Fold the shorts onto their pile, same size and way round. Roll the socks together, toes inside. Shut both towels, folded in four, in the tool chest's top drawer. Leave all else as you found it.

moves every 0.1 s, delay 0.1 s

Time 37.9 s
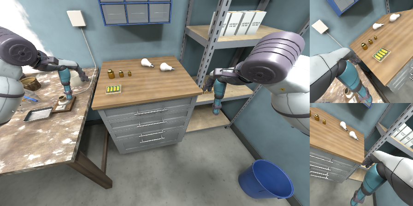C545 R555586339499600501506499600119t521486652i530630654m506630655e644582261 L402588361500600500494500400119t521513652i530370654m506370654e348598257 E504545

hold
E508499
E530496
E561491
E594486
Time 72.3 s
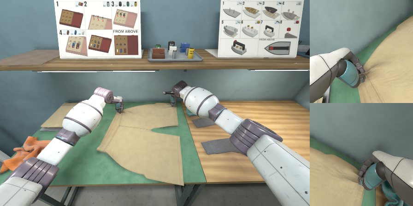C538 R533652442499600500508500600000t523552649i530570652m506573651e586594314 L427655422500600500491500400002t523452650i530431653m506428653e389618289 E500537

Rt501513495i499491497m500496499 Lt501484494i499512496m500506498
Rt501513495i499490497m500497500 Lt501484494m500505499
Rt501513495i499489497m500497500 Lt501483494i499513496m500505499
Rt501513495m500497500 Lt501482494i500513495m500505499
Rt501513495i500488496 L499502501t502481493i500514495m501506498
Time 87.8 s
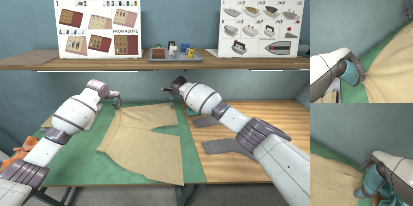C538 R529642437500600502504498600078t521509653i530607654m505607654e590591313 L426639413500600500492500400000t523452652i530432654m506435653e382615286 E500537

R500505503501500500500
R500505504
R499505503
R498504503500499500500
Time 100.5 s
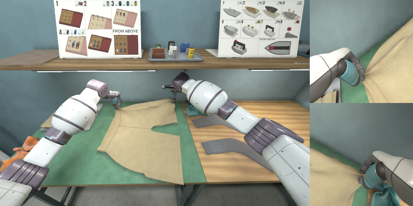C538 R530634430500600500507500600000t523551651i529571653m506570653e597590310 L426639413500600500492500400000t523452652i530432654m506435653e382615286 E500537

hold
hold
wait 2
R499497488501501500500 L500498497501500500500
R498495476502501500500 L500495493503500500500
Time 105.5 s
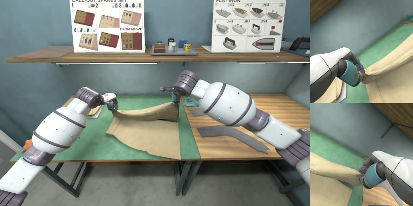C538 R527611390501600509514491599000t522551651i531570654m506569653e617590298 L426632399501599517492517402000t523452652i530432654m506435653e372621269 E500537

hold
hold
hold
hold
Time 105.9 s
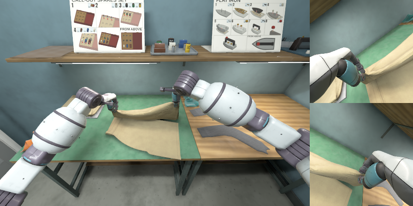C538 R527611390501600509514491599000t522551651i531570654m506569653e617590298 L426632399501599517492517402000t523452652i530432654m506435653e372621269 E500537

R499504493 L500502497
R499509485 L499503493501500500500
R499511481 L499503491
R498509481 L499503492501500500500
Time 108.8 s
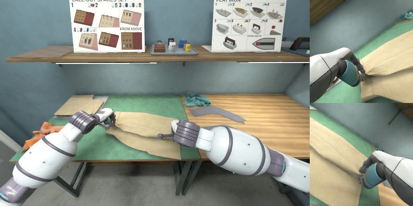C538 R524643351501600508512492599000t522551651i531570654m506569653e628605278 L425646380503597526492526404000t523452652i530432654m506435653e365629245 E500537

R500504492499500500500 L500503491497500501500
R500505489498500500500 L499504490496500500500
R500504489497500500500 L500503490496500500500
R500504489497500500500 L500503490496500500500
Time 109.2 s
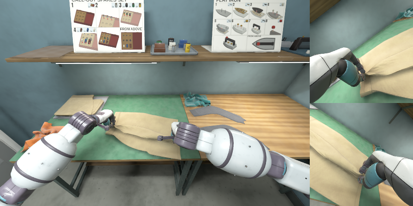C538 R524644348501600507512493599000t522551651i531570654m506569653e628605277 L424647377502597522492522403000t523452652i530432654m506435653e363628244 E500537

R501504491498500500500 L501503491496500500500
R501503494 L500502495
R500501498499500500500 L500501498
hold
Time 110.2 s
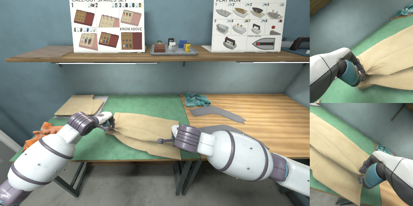C538 R524646344501600503512497599000t522551651i531570654m506569653e629606276 L424649373502598517492517402000t523452652i530432654m506435653e362627244 E500537

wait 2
Rt501516494i499487495m500496498 Lt501479492i499516494m501504498
Rt500504498i499497498m500504500 Lt500492496i499505497m500495500
Rt499485501i499512500m500514501 Lt499512501i500487500m500482502
R501500500t499475502i499518500m500514500 Lt499523502i500477501m500477502
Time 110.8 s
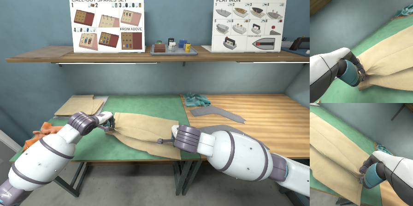C538 R524646344501600503512497599000t522551651i530571654m506572653e629606276 L425649374502598517492517402000t522452651i530432654m506432653e363628244 E500537

Rt499472502i500521501m500516501 Lt499525502i500477501m500481501
R500500500t500484501i500512501m500511501 Lt499516501i500487500m500489500
Rt500494500i500504500 Lt500505500m500496500
hold
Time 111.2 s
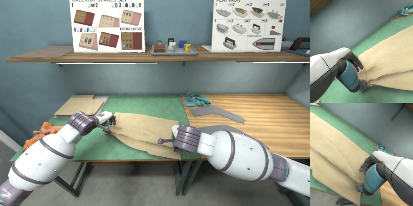C538 R524646344501600503512497599045t521525653i530592655m506589655e629606276 L425649374502598517492518402046t521475653i530409654m506410654e363628244 E500537

hold
hold
Rt500501500
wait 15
R497495505498500501500 L502494502496502501500
R494489510495501501500 L505488505492503501500
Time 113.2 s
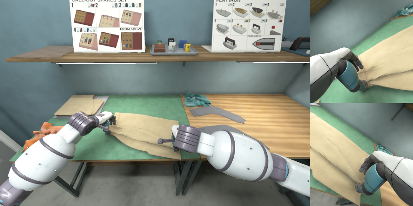C538 R524646344501600503512497599045t521525653i530591654m506591655e629606276 L425649374502599517491517402046t521475653i530409654m506409654e363628244 E500537

R493487512494501501500 L506485507491503501500
R492488513494501501500 L507487507491503501500
R487493515494502501500 L512492508490503501500
R481498518494502501500 L518498508490503502500
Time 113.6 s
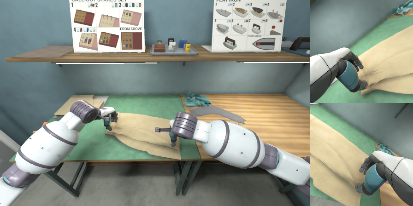C538 R519640350499600493514507599045t521525653i530591654m506591655e622604284 L429643376500600501486501401046t521475653i530409654m506409654e365623258 E500537

R478502520493502501500 L520501509490503502500
R478501521493502501500 L520501510491502502500
R478501520494502501500e476492524 L520501509491502502500
R479501519494502501500e478488524 L520501508490503501500
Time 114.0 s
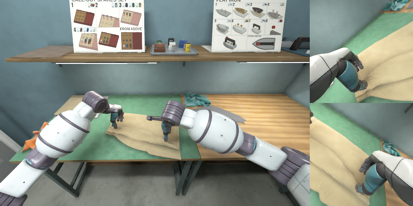C538 R510641358497598482517518597045t521525653i530591654m506591655e610604294 L437644379497599487483486402046t521475653i530409654m506409654e374622271 E500537

R479500519494503501500e476493521 L521501509490503501500
R480503517494503502500 L520503508491502502500
R487507511 L512507505
R496513502 L504512501499500500500
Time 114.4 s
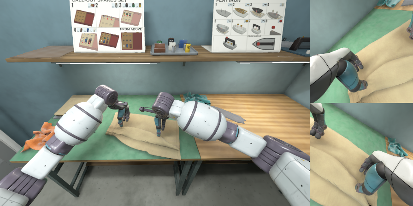C538 R502642364494597474520526594045t521525653i530591654m506591655e602602301 L445645382495597475480474405046t521475653i530409654m506409654e381620280 E500537

R500515497 L500515498
R500514496 L499513496
R499509493 L498509493
R498503488 L498504489
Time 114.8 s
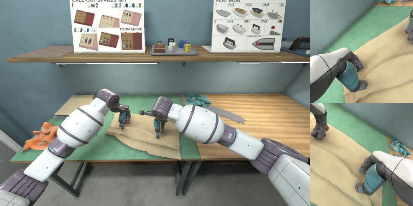C538 R501648364494597475520526594045t521525653i530591654m506591655e601605300 L444650381495597475480474405046t521475653i530409654m506409654e382622279 E500537

R497500485 L497500486
R497500484 L496499485
R497500484 L496500485
R497500485 L497501486
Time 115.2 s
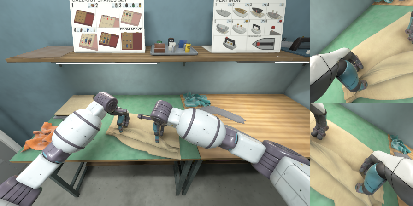C538 R500648357494597475520525595045t521525653i530591654m506591655e603606298 L443651375495597475480475405046t521475653i530409654m506409654e379623275 E500537

R497500486e503496501 L497501486
R497500486e505489504 L497500486e490498491
R497499485e504492503 L496500486
R497499485 L496500486
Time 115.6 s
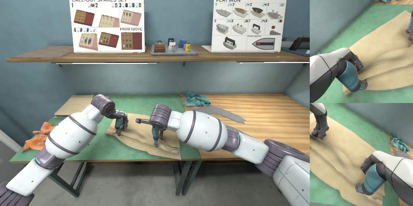C538 R499648351494597475520525595045t521525653i530591654m506591655e604604298 L442651369495597475480475405046t521475653i530409654m506409654e375624270 E500537

R497500485 L496501486
R498500485 L497499486
R497500485e502494502 L497500486
R497500486e503487506 L497500487
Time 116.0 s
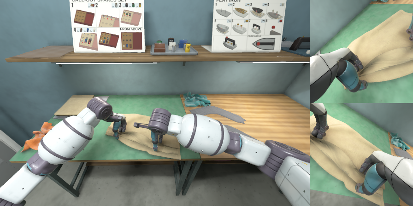C538 R498648344494597475520526595045t521525653i530591654m506591655e605604298 L440651363495597475480475405046t521475653i530409654m506409654e371624266 E500537

R498499492e502489505 L498500492
hold
hold
L500501500
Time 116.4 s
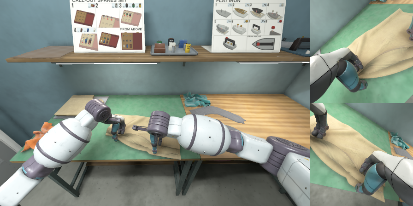C538 R497648341494597475520526595045t521525653i530591654m506591655e606601299 L440651360495597475480475405046t521475653i530409654m506409654e370624263 E500537

R500500500
hold
hold
R499500495 L499500496
R498500489 L498500490
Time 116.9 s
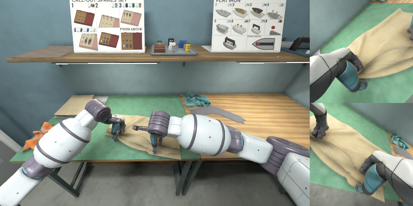C538 R497648341494597475520526595045t521525653i530591654m506591655e606601299 L440651360495597475480475405046t521475653i530409654m506409654e369624263 E500537

R497500485 L497499486
R497499484e500497502 L497499485
R497499485e502488507 L497500486
R497499486e501489506 L497500486
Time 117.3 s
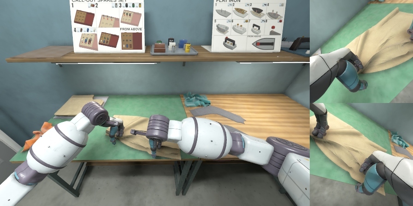C538 R496648334494597475520526595045t521525653i530591654m506591655e606601299 L439650354495597475480475405046t521475653i530409654m506409654e367624259 E500537

R497500485e500496502 L497500486
R497500484e499495503 L497499486
R497500484e500489507 L497500485
R497499485e500490506 L497500486
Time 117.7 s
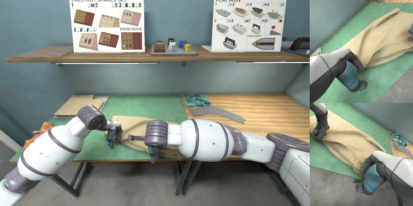C538 R495648328494597475520525595045t521525653i530591654m506591655e607598301 L437650348495597475480475405046t521475653i530409654m506409654e363623254 E500537

R497499486 L497500486
R497500485 L497499486
R498500489 L498500490i500501501
L499500496
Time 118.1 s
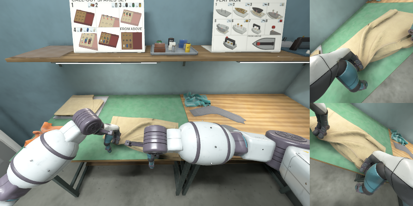C538 R493648321494597475520526595045t521525653i530591654m506591655e606596302 L436650342495597475480475405046t521475653i530408654m506409654e360623249 E500537

R500500500
Li500502500
hold
L500500499
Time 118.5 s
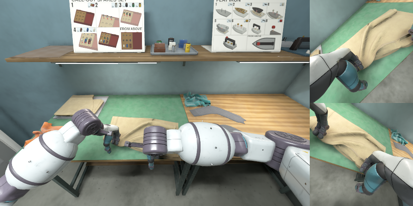C538 R493648321494597475520526594045t521525653i530591654m506591655e606596302 L436650341495597475480475405046t521475653i530409655m506409654e360622249 E500537

R500497499e500494503 L500497499i500501499
R501491499e502482508 L499491499
R502486499e502478509 L498486498
R502485498e502484506 L498485497
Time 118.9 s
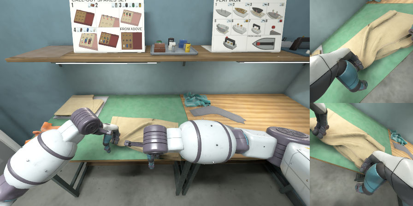C538 R494645321494597475520526595045t521525653i530591654m506591655e607593304 L436647341495597475480475405045t521475653i530410654m506409654e359622249 E500537

R502485498 L498485498
R502485498 L498485498
R508486503500499500500t500496500i500503500m500503500 L494486501t500503500i500497500m500497500
R521488512502498499500t500493500i500507500m500507500 L486487505502500500500t500507500i500493500m500493500
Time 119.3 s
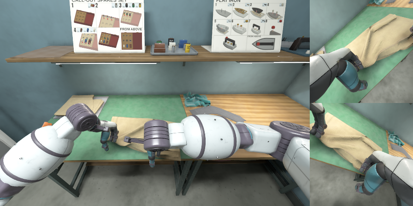C538 R495639320494597475520526595045t521525653i530591654m506591655e607587306 L435641340495597475480475405045t522475653i530410654m506409654e358620250 E500537

R531489519503497499500t500490500i500510500m500510500 L479489508504500500500t500510500i500490500m500490500
R535490520503496500500t500490500i500509500m500509500 L477490508504499499500t500510500i500490500m500490500
R535490521503496500500i500506500 L477490509504499499500
R534490521504497500500 L477490510504499499500
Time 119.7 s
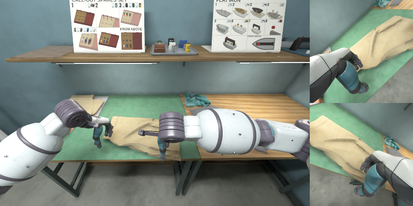C538 R508634328496598479515522596066t521515653i530601654m506601655e619581301 L426636344496598480481480404066t521485653i530399654m506398655e354616248 E500537

R534490521504497500500 L477490509504500499500
R534490521503497499500m500501500 L477490509505500499500
R534490521503497499500 L477490509505499500500
R535490521504497500500 L477490509504499500500
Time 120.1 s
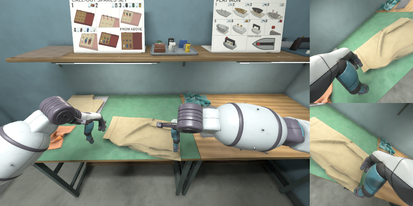C538 R523630337498599484511517598070t521513653i530603654m506603655e632574291 L416632348498599487481487403070t521487653i530397654m506397654e349611243 E500537

R535490520504497500500 L477490509504499499500
R534490520504497500500 L477490509504499499500
R534490521503496499500 L477490509504499499500
R535490521503496499500 L477490509504500499500
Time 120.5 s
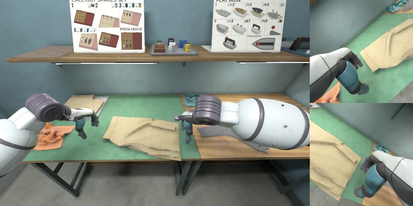C538 R538625347499599489506511599070t521512653i530603654m506603655e643568281 L406627352499600493482493402070t521487653i530397654m506397654e344607239 E500537

R534490521504497500500 L477491509505500500500
R534490520504497500500 L477490509505499500500
R528492516503498500500 L482492507503499499500
R514496508 L491496504
